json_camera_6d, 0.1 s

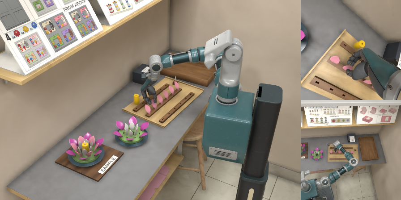R 12 7 1904, 37 88 29, -75 10 66, 15, tips 15 32 124, 24 62 126, 7 62 125, -10 41 66, -21 39 60. Base. Camera 1125, 0 -83 -56
{"arm": {"position": [0.012, 0.007, 1.904], "rotation": [-0.552, 0.455, -0.699, -0.749, 0.098, 0.655], "gripper": 0.015, "thumb": [0.015, 0.032, 0.124], "index": [0.024, 0.062, 0.126], "middle": [0.007, 0.062, 0.125], "ring": [-0.010, 0.041, 0.066], "little": [-0.021, 0.039, 0.060]}, "base": [0.000, 0.000, 0.000]}

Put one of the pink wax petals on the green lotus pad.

{"arm": {"position": [0.012, 0.008, 1.904], "rotation": [-0.552, 0.455, -0.699, -0.749, 0.098, 0.655], "gripper": 0.013, "thumb": [0.015, 0.034, 0.124], "index": [0.024, 0.059, 0.126], "middle": [0.007, 0.060, 0.125], "ring": [-0.010, 0.041, 0.066], "little": [-0.021, 0.039, 0.060]}, "base": [0.000, 0.000, 0.000]}
